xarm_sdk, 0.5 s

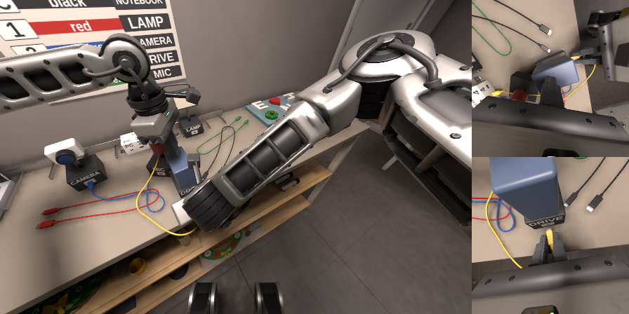R 335 106 32, 48 32 -82, 55 -84 0, 11. L 410 155 142, 0 -9 -100, -100 3 -1, 0. Base. Head 0 46. Camera 121 0 421, 70 0 -72, 0 -100 0
right.set_servo_cartesian([334.7, 106.3, 31.9, -179.9, -35.1, 33.3])
right.set_gripper_position(88)
left.set_servo_cartesian([410.5, 155.4, 142.2, -179.6, -5.1, -91.6])
left.set_gripper_position(0)
base.move(0.0, 0.0, 0.0)
head.move(0.0, 45.9)

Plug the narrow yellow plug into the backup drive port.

right.set_servo_cartesian([334.7, 106.3, 31.9, -179.9, -35.2, 33.2])
right.set_gripper_position(0)
left.set_servo_cartesian([410.0, 155.1, 122.7, -179.6, -5.1, -91.6])
base.move(-0.1, 0.0, 0.0)
head.move(-0.1, 45.8)
